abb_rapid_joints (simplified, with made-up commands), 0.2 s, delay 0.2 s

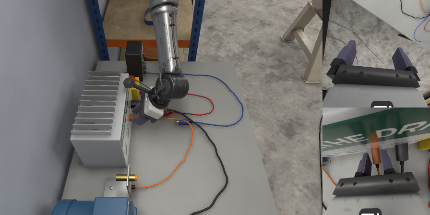R joints -34 45 -9 91 -3 -64 -58, 153 -581 947, 0 -61 -79, -100 0 0, 30. L joints 71 17 -80 103 -111 80 11, 479 -54 1309, 11 -30 -95, -95 -32 -1, 94. Torso joints 693. Camera 623 -511 1569, -63 1 -78, 0 100 1
T_ROB_R: MoveAbsJ [-33.7,44.6,-9.2,90.7,-2.7,-64.5,-57.8], v10, fine, tool0;
T_ROB_R: g_MoveTo 29.7;
T_ROB_L: MoveAbsJ [71.0,17.2,-79.8,102.8,-111.3,79.6,11.4], v10, fine, tool0;
T_ROB_L: g_MoveTo 94.0;
Set_torso [693.2];

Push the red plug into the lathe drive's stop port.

T_ROB_R: MoveAbsJ [-40.0,45.5,-6.3,101.0,-3.3,-70.0,-57.0], v300, fine, tool0;
T_ROB_L: MoveAbsJ [70.9,17.2,-79.8,102.8,-111.3,79.6,11.4], v10, fine, tool0;
